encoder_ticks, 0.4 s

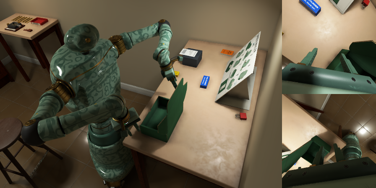R joints 128 49 -107 110 -96 89 -113, 479 -187 211, 12 22 -97, -56 -79 -24, 30. L joints 109 58 -97 128 106 -104 138, 468 252 131, 35 10 -93, 55 -82 12, 74. Torso joints 293. Base. Camera 891 -592 983, -46 55 -69, 83 54 -12
3509,2609,829,3300,958,3061,759,30,3285,2707,942,3500,3251,866,3621,74,293,0,0,2048

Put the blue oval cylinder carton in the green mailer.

3509,2609,829,3300,958,3062,759,30,3270,2755,931,3288,3321,880,3662,74,293,0,0,2048
